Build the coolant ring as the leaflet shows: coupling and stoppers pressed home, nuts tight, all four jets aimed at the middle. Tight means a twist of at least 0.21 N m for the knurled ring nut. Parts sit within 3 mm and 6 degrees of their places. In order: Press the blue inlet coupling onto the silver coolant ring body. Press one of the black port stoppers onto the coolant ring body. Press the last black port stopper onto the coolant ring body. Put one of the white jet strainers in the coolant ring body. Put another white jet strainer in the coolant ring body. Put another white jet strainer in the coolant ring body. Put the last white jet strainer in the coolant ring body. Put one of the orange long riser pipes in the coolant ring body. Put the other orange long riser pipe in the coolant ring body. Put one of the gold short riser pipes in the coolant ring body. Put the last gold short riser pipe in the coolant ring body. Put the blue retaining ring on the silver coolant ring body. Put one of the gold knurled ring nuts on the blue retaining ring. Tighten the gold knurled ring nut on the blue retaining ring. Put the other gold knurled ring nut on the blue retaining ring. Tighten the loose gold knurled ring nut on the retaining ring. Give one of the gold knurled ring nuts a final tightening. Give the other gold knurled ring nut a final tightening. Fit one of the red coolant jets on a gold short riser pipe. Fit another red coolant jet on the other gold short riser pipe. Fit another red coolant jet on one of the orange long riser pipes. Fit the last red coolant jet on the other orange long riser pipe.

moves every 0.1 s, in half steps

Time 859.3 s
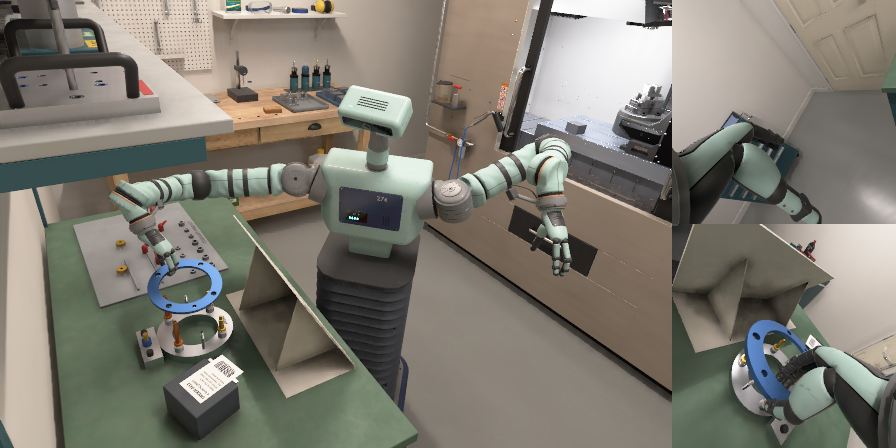C529 R398676493498599511578508439021t513522604i520556605m506556605e401650568 L627642471500600500480500598080t513510603i518411604m503410605e656608561

R525496471
R521498475
R516498483497500499500
R509498491
hold
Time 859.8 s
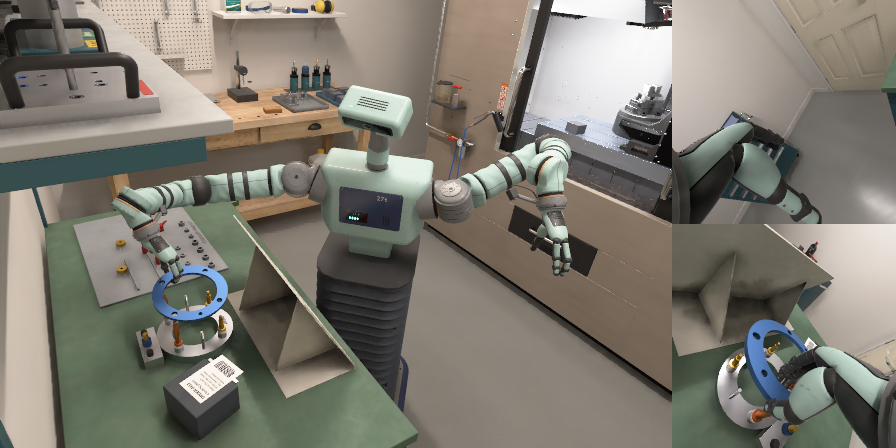C529 R402676488497599510579508439021t513522604i520556605m506556605e402652562 L627642471500600500480500598080t513510603i518411604m503410605e656608561

hold
hold
hold
hold
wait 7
R502502504495500496500
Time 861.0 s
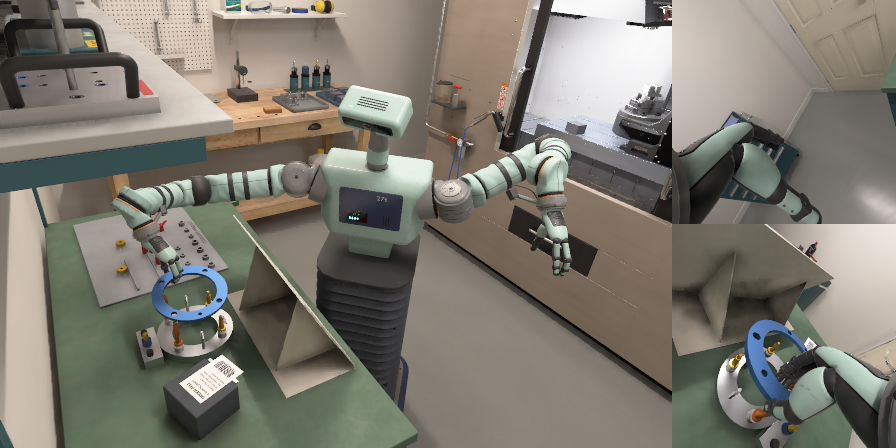C529 R402677488498600509579508439021t513522604i520556605m506556605e402653562 L627642471500600500480500598080t513510603i518411604m503410605e656608561

R500508504492500493500
R500512504489502492500
R501512506489502492500
R501510506489500492500
R502510504489500492500
